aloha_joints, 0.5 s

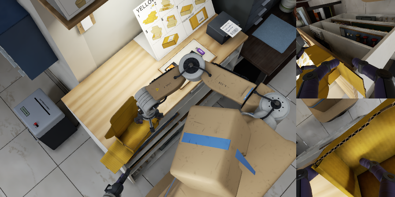R joints 93 -6 -113 77 -69 1 118, 397 -52 16, 9 -3 -100, 55 83 2, 57, tips 0 -38 146, 0 36 144. L joints 8 67 -46 124 -24 -6 19, 296 188 13, 34 -72 -60, 12 67 -73, 25, tips 0 21 146, 0 -20 147. Torso joints 481. Base. Camera -8 224 1347, 33 -24 -91, -69 -72 -6
[0.139, 1.174, -0.805, 2.156, -0.420, -0.097, 0.338, 0.20, 0.000, 0.021, 0.146, 0.000, -0.020, 0.147, 1.627, -0.105, -1.972, 1.349, -1.201, 0.025, 2.056, 0.45, 0.000, -0.038, 0.146, 0.000, 0.036, 0.144, 0.481, 0.000, 0.000, 0.000]

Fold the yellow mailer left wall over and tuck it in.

[0.117, 1.163, -0.806, 2.143, -0.396, -0.108, 0.386, 0.20, 0.000, 0.021, 0.146, 0.000, -0.020, 0.147, 1.611, -0.121, -1.990, 1.313, -1.200, 0.036, 2.036, 0.51, 0.000, -0.038, 0.146, 0.000, 0.042, 0.149, 0.480, 0.000, 0.000, 0.000]
